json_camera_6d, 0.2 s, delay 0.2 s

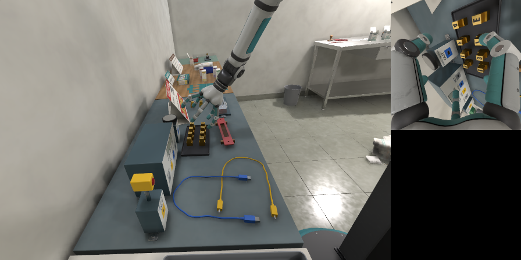R 13 -71 836, -56 70 43, 24 64 -73, 139, tips 0 -78 146, 74 -24 146, 45 62 146, -45 63 146, -74 -24 146. Camera 503, -10 -85 -52
{"arm": {"position": [0.013, -0.071, 0.836], "rotation": [0.790, 0.303, 0.532, 0.243, 0.643, -0.727], "gripper": 0.139, "thumb": [0.000, -0.078, 0.146], "index": [0.074, -0.024, 0.146], "middle": [0.045, 0.062, 0.146], "ring": [-0.045, 0.063, 0.146], "little": [-0.074, -0.024, 0.146]}}

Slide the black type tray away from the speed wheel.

{"arm": {"position": [0.004, -0.058, 0.850], "rotation": [0.791, 0.301, 0.532, 0.240, 0.648, -0.723], "gripper": 0.140, "thumb": [0.000, -0.079, 0.146], "index": [0.074, -0.024, 0.146], "middle": [0.046, 0.063, 0.146], "ring": [-0.046, 0.063, 0.146], "little": [-0.074, -0.024, 0.146]}}
